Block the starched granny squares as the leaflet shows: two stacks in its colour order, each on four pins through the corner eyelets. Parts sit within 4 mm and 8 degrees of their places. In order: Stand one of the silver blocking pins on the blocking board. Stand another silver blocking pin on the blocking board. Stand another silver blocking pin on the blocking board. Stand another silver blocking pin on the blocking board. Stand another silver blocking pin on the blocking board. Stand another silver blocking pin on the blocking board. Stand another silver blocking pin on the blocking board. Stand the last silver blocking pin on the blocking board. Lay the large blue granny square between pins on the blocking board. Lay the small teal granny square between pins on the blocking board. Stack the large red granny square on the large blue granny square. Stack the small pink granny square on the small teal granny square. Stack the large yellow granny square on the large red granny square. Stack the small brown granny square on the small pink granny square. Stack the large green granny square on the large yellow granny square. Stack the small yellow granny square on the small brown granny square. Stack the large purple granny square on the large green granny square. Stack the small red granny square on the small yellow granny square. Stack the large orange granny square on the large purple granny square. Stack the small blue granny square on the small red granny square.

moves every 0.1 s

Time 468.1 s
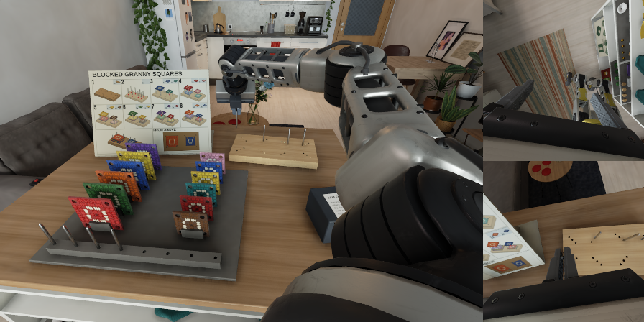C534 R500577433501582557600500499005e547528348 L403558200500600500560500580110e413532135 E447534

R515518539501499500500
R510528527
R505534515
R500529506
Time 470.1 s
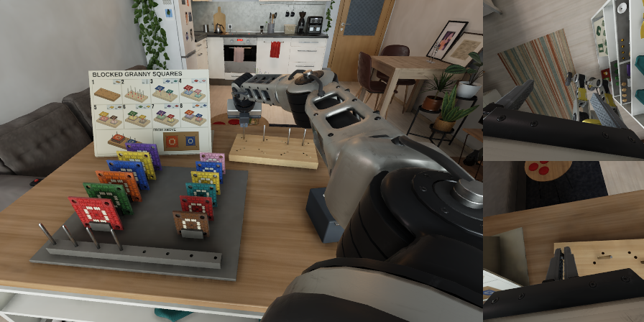C534 R505595446500581558600500500005e535538350 L403558200500600500560500580110e413532135 E447534

R500506500
R500505500
R500505500
R500505500
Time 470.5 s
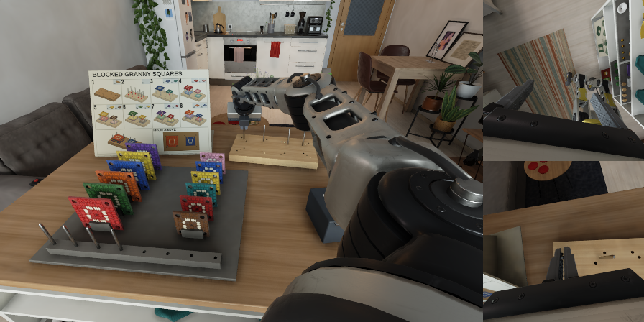C534 R505598446500581558600500500005e534539350 L403558200500600500560500580110e413532135 E447534

R500506500
R500506500
R500504500
hold
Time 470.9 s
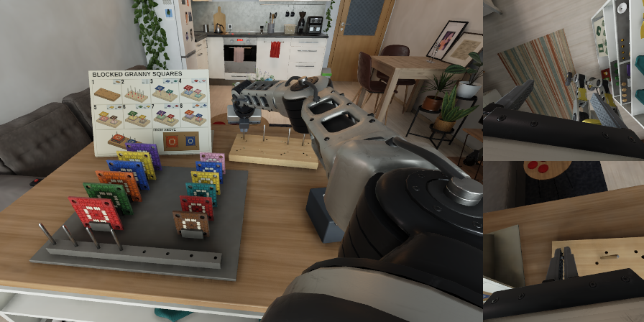C534 R505600446500581558600500500005e534540350 L403558200500600500560500580110e413532135 E447534

hold
R500500500500499500521
hold
hold
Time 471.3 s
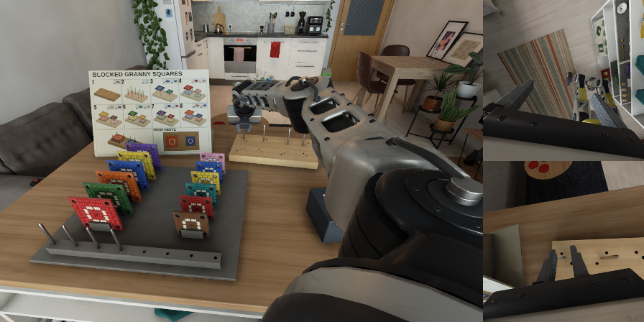C534 R505600446500581558600500501026e534540350 L403558200500600500560500580110e413532135 E447534

hold
hold
hold
hold
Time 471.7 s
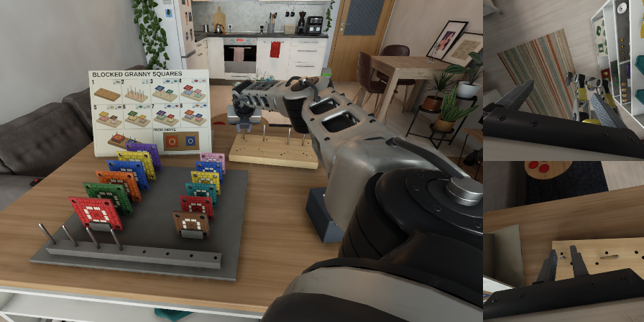C534 R505600446500581558600500501026e534540350 L403558200500600500560500580110e413532135 E447534

hold
R500493497
R500485493
R497477485
